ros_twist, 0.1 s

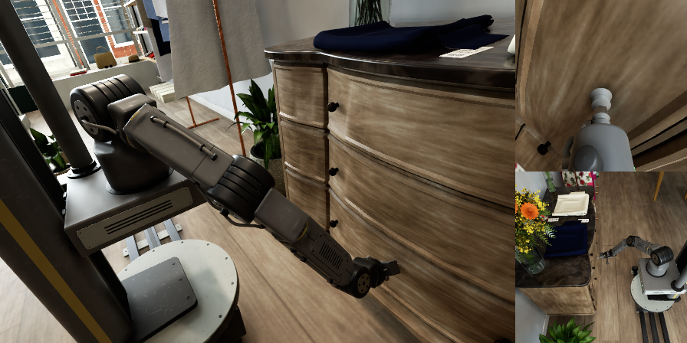R 557 -368 115, 89 0 -45, 32 70 63, 40. Base. Camera 51 -659 768, 38 77 -51, 85 -51 -14

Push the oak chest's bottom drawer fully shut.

twist: {linear: {x: -0.139, y: -0.002, z: 0.002}, angular: {x: 0.00, y: 0.00, z: 0.00}}
gripper: {position: 0.040}
cmd_vel: {linear: {x: 0.000, y: 0.000}, angular: {z: 0.00}}
